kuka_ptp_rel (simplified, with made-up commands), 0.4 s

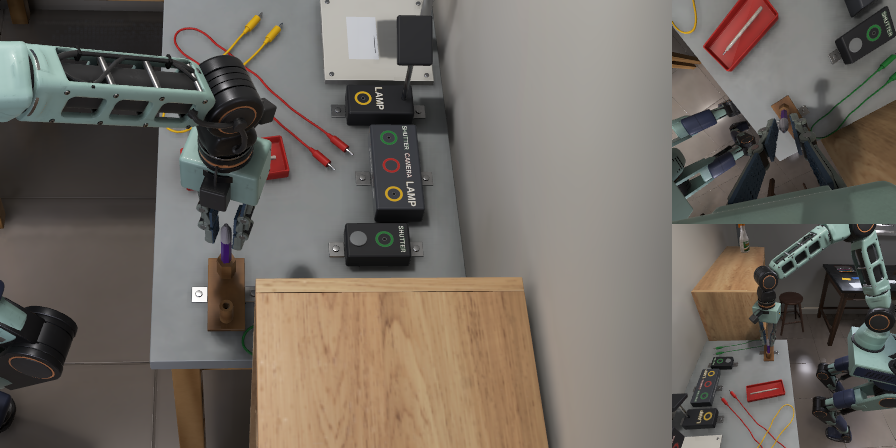R joints 18 29 49 101 -24 61 129, 478 160 116, 0 0 -100, 100 1 0, 24. Torso joints 240. Camera 719 -549 1356, -7 52 -85, 96 27 8

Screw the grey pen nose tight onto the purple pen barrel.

PTP_REL {A1 4.31, A2 2.78, A3 6.87, A4 0.07, A5 -4.87, A6 1.65, A7 -25.23}
